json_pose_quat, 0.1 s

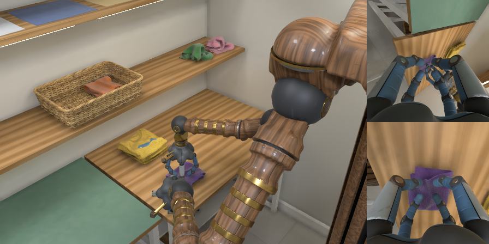R 707 14 49, 0 0 -100, 70 -71 0, 44, tips 0 -32 179, 32 0 179, 0 31 178, -32 0 179. L 574 222 149, 61 -36 -71, 64 74 18, 34, tips 0 27 179, 26 0 179, 0 -27 179, -26 0 179. Base. Camera -210 918 1196, 59 -59 -55, -72 -69 -3
{"right": {"position": [0.707, 0.014, 0.049], "rotation": [0.001, 0.925, 0.381, 0.001], "gripper": 0.044, "thumb": [0.000, -0.032, 0.179], "index": [0.032, 0.000, 0.179], "middle": [0.000, 0.031, 0.178], "ring": [-0.032, 0.000, 0.179]}, "left": {"position": [0.574, 0.222, 0.149], "rotation": [0.378, 0.354, 0.854, -0.052], "gripper": 0.034, "thumb": [0.000, 0.027, 0.179], "index": [0.026, 0.000, 0.179], "middle": [0.000, -0.027, 0.179], "ring": [-0.026, 0.000, 0.179]}, "base": [0.000, 0.000, 0.000]}

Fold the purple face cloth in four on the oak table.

{"right": {"position": [0.705, 0.011, 0.040], "index": [0.033, 0.000, 0.179], "middle": [0.000, 0.032, 0.178]}, "left": {"index": [0.027, 0.000, 0.179], "ring": [-0.027, 0.000, 0.179]}}
